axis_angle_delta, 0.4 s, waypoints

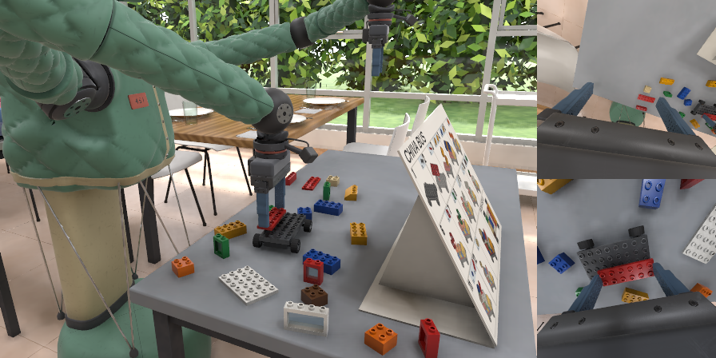R 632 -315 808, 0 0 -100, -4 -100 0, 88. L 794 201 1051, 0 0 -100, 0 -100 0, 110. Base. Camera 874 -1083 1154, -29 90 -32, 95 30 -2

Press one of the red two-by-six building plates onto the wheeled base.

right position: 0.2 0.0 -0.6; rotation: 0.19 0.05 0.98 0.2; gripper: 7.7
left position: 0.0 0.0 0.0
base: 0.0 0.0 0.0
